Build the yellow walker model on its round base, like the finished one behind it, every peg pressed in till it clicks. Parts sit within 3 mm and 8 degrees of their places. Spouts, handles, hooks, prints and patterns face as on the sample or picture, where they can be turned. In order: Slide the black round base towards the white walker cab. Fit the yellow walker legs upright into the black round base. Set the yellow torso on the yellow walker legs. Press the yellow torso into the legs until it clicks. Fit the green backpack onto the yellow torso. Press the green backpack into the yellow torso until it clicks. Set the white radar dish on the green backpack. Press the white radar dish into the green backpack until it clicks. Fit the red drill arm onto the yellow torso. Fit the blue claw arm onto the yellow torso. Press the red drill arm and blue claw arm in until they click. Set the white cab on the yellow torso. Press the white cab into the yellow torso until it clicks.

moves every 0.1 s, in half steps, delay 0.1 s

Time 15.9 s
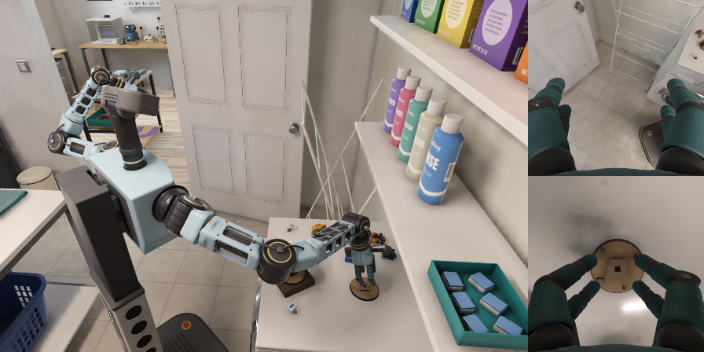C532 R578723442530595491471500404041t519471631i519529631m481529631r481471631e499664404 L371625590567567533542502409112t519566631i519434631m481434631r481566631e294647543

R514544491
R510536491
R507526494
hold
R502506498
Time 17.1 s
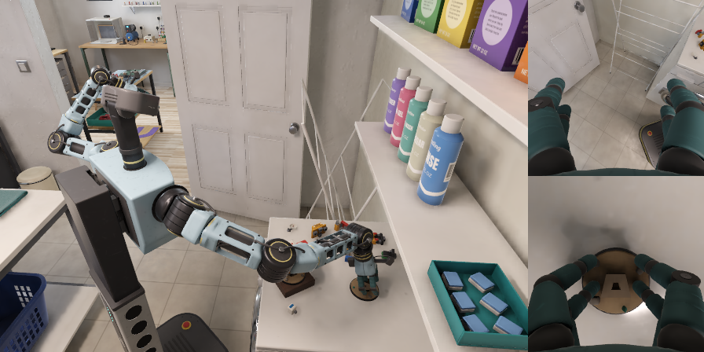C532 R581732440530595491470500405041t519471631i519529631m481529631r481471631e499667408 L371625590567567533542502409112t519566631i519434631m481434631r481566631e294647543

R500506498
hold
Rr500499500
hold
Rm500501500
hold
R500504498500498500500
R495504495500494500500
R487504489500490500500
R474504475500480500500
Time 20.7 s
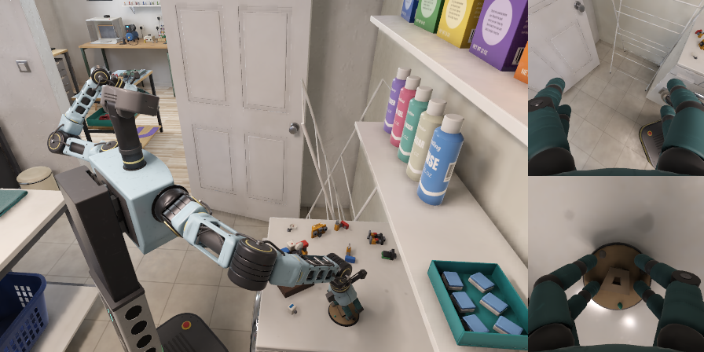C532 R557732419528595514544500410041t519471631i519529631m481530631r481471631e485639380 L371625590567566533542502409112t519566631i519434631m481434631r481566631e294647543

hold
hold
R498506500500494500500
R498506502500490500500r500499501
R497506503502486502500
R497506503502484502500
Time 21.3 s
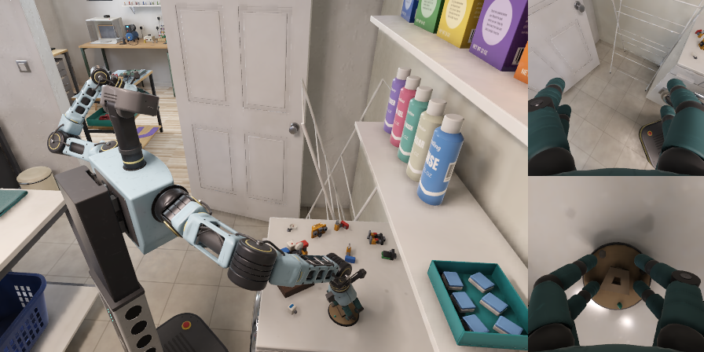C532 R557732420528595514547499412041t519471631i519529631m481530631r481471631e485639380 L371625590567566533542502409112t519566631i519434631m481434631r481566631e294647543

Rm500499500
hold
hold
hold
Rm500499500
hold
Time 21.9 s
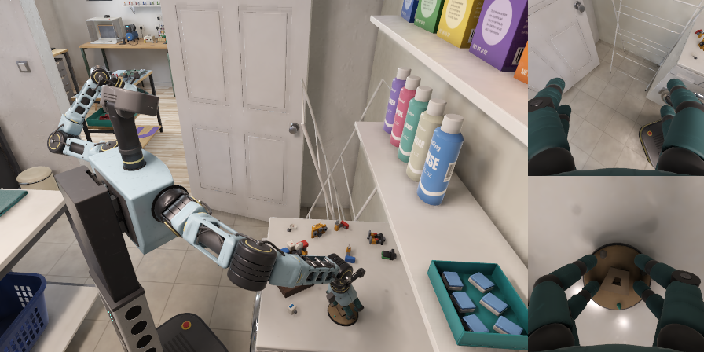C532 R556732420526595516552500415041t519471631i519529631m481530631r481471631e485640380 L371625590567566533542502409112t519566631i519434631m481434631r481566631e294647543

hold
R498500500
R496490499r500500499
R491470496m500498500e485480489
R486448491m500499500
R481440488
R481446488
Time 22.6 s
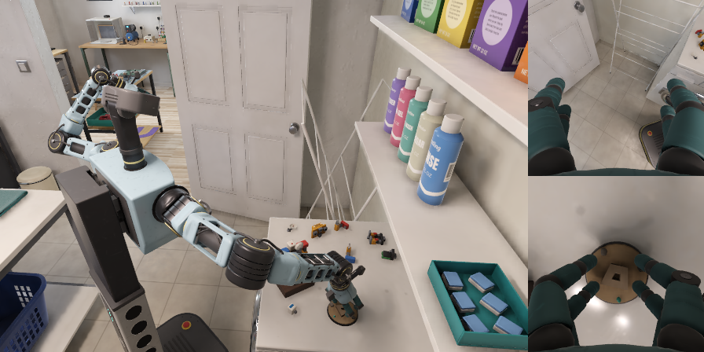C532 R555728419526595516552500415041t519471631i519529631m481529631r481471631e484637378 L371625590567567533542502409112t519566631i519434631m481434631r481566631e294647543

R486464491
Rr500500501
hold
hold
hold
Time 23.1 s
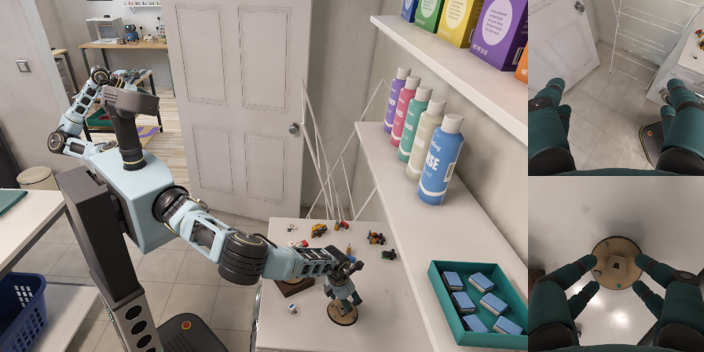C532 R553722418526595517552501415041t519471631i519529631m481529631r481471631e481632377 L371625590567567533542502409112t519566631i519434631m481434631r481566631e294647543

R498498498
R498498500
R497490507502494500500
R496480519502488500500
R493460541506478501500
R490442564511466502500
R489422585515456503500
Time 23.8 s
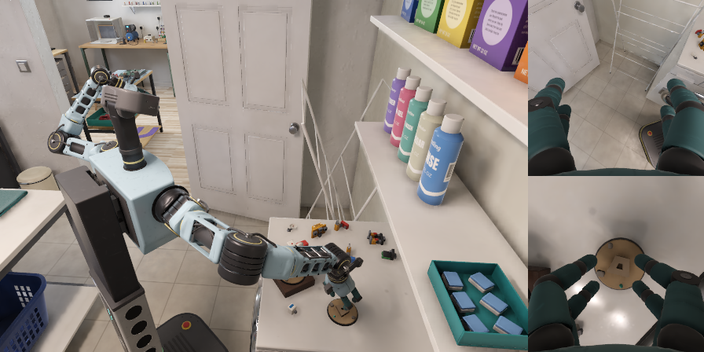C532 R553720420525595519557502418041t519471631i519529631m481529631r481471631e480631377 L371625590567567533542502409112t519566631i519434631m481434631r481566631e294647543

R484408602517446502500
R482400611519442502500
R477396616519442502500
R473396615521444501500
R469398616521446501500
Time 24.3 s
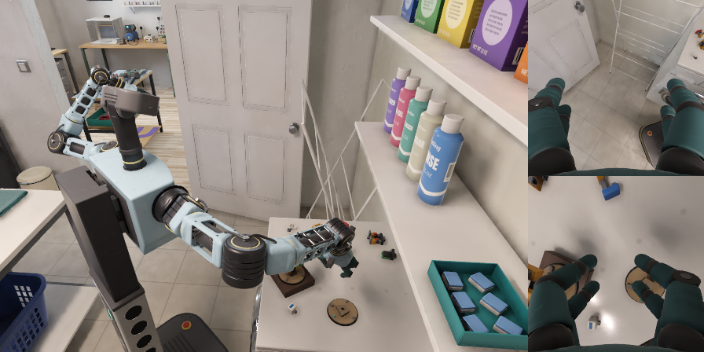C532 R550703440515592535580510441041t519471631i519529631m481529631r481471631e481634377 L371625590567567533542502409112t519566631i519434631m481434631r481566631e294647543

R465398615520448499500
R460400614518452500500
R454402613518456500500
R448404613518460500500
R440408612520464499500
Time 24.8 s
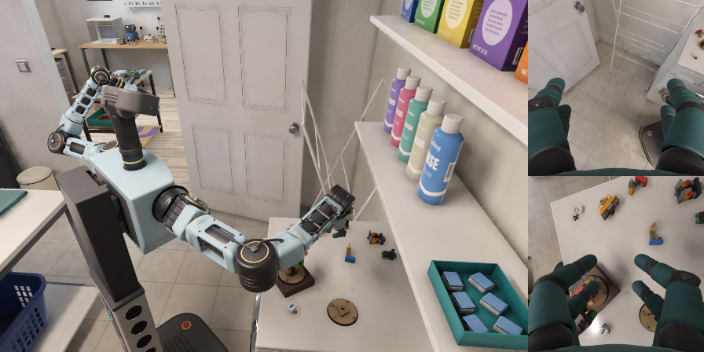C532 R543683462500587549595515473041t519471631i519529631m481529631r481471631e489644383 L371625590567567533542502409112t519566631i519434631m481434631r481566631e294647543

R433412612520468499500
R425418610518474500500
R416422609518478500500
R410430607517484502500
R403434604519486502500
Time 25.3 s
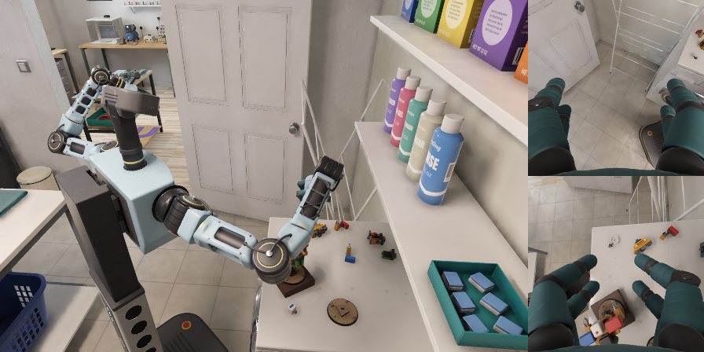C532 R530667485489581558599516495041t519471631i519529631m481529631r481471631e497653395 L371625590567567533542502409112t519566631i519434631m481434631r481566631e294647543

R399436603519490502500e524510562
R394438602521492501500
R392440601521494501500
R393440598521496501500
R394442600523496501500
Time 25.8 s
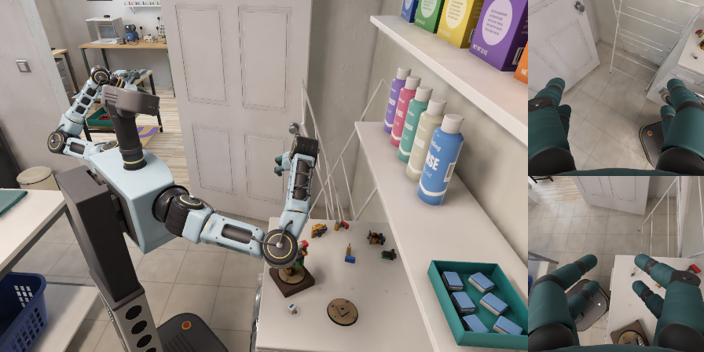C532 R513655503485574565599517504041t519471631i519529631m481529631r481471631e502656408 L371625590567567533542502409112t519566631i519434631m481434631r481566631e294647543

R394442600522494499500
R394442602524494499500
R394442602524492499500
R395446604522490499500
R395452604523488501500
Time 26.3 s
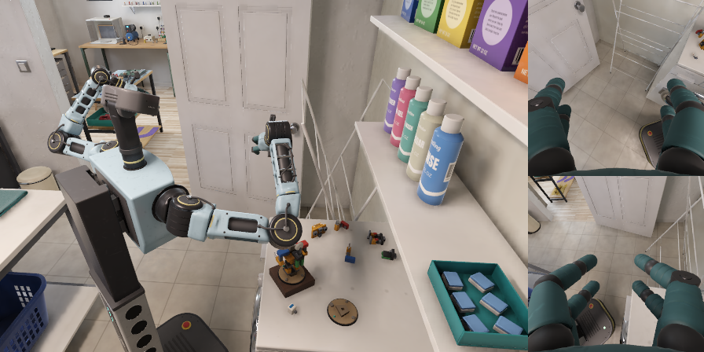C532 R491643526483564575598515510041t519471631i519529631m481529631r481471631e505656426 L371625590567567533542502409112t519566631i519434631m481434631r481566631e294647543

R396462608522486505500
R396470610523482511500
R397480614522478515500e472508603
R400492617521472522500e464514603
R405502622521466528500
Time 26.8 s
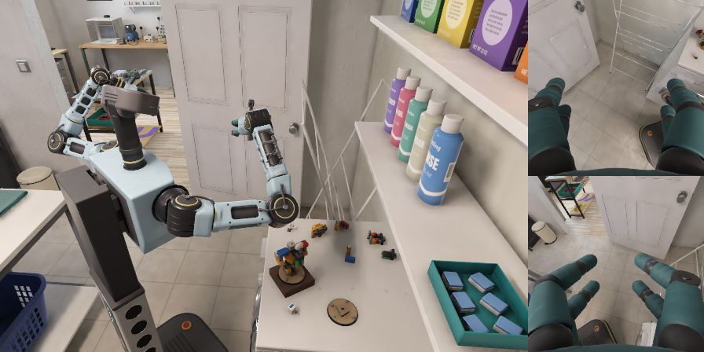C532 R471635548472552581596517522041t519471631i519529631m481529631r481471631e503655447 L371625590567567533542502409112t519566631i519434631m481434631r481566631e294647543

R414508624522460534500
R425514620523460536500
R437518609523462536500
R454518584519470530500
R468514559514478524500
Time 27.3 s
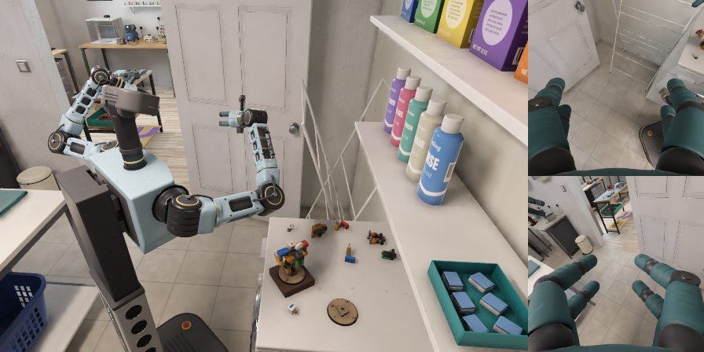C532 R453635571443533575582530548041t519471631i519529631m481529631r481471631e492661467 L371625590567567533542502409112t519566631i519434631m481434631r481566631e294647543

R483510533509488514500
hold
R498502502503498503500
hold
hold
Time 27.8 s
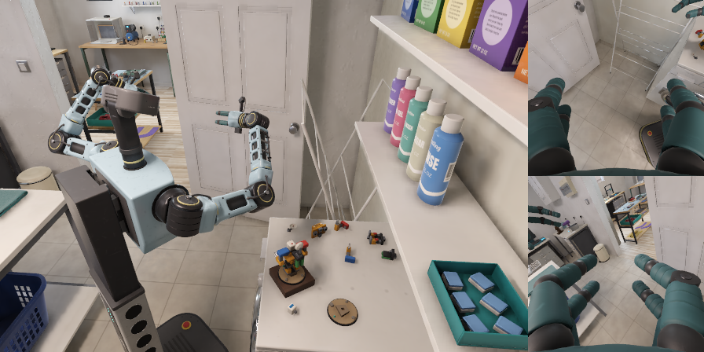C532 R449637579433522571573535558041t519471631i519529631m481529631r481471631e485664474 L371625590567567533542502409112t519566631i519434631m481434631r481566631e294647543

hold
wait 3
R503500495
hold
hold
R501498496
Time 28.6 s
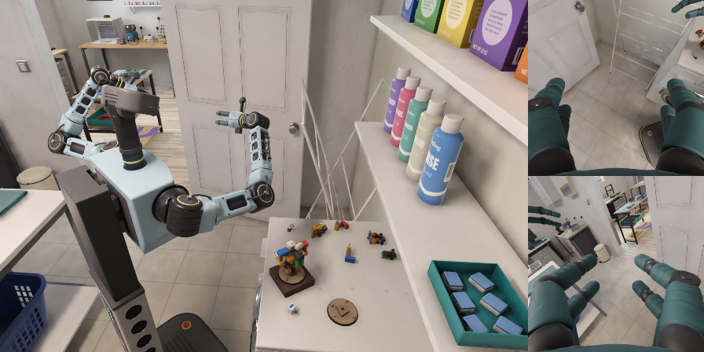C532 R449637579433522571573535558041t519471631i519529631m481529631r481471631e485664474 L371625590567567533542502409112t519566631i519434631m481434631r481566631e294647543

hold
hold
R499498496 B503501505
B510504518
B521508536
B530512552
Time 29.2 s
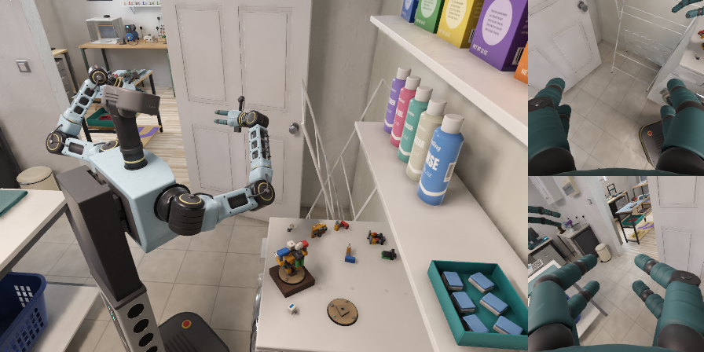C532 R446637582431522569571535561041t519471631i519529631m481529631r481471631e486664477 L368625591566566535545502411112t519566631i519434631m481434631r481566631e293647543

B536515562
B537516564
B534515559
B526511546
B516507529
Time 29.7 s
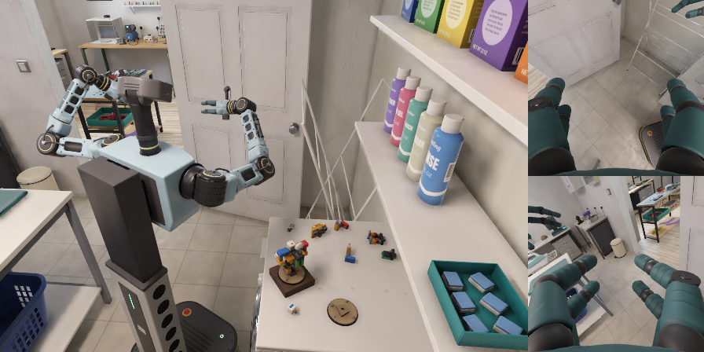C532 R425638613418522552557536574041t519471631i519529631m481529631r481471631e486664516 L347626605557567548563502422112t519566631i519434631m481434631r481566631e285647540

B507502512
B505498507
B506495509
B506496508
hold
